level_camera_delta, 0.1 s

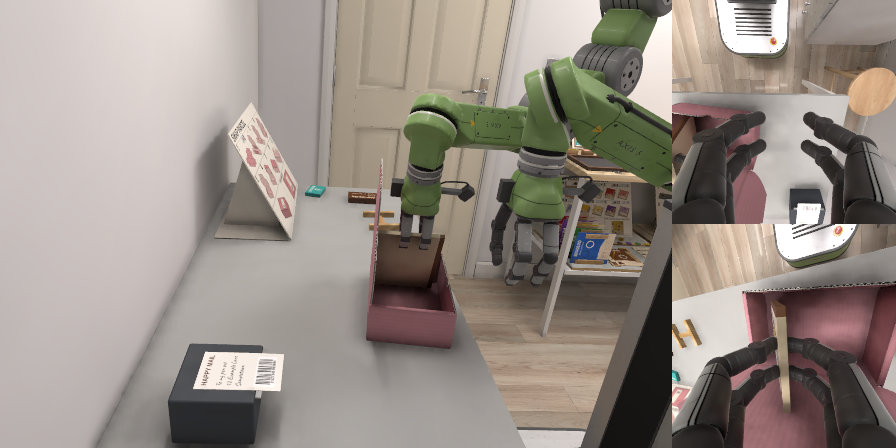R 170 396 856, 3 95 31, -10 31 -95, 3, tips 19 -12 144, 18 7 142, -18 9 143, -18 -11 144. L 288 336 647, 0 100 1, 2 1 -100, 41, tips 19 29 147, 18 -29 147, -18 -29 146, -18 29 147. Base. Camera 543, 2 40 92, 100 -6 0

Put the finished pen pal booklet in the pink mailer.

R497512483503499500497t500504498i500496498m500496498r500508497 L500500500500500500501t500500500i500500500m500500500r500500500
